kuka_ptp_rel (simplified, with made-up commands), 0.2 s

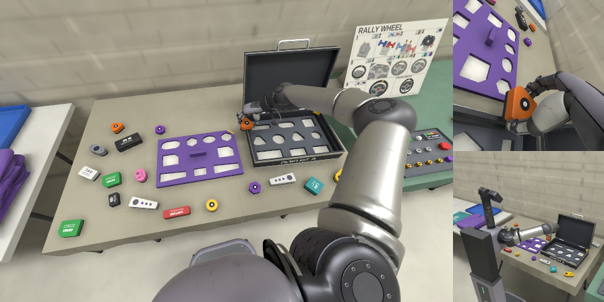R joints 108 50 43 75 -23 -39 -74, 570 -226 118, 4 6 -100, 54 84 7, 45, tips 13 9 105, 20 66 106, 5 66 105, -9 36 47. Torso joints 745. Base. Head -14 57. Camera 117 -23 664, 52 -13 -84, -25 -97 0

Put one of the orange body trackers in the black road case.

PTP_REL {A1 -0.15, A2 -0.08, A3 0.08, A4 -0.21, A5 0.08, A6 -0.09, A7 -0.08}
GRIP(30.2)
SET_base({forward -20.8, left -15.3, turn_left -2.97})
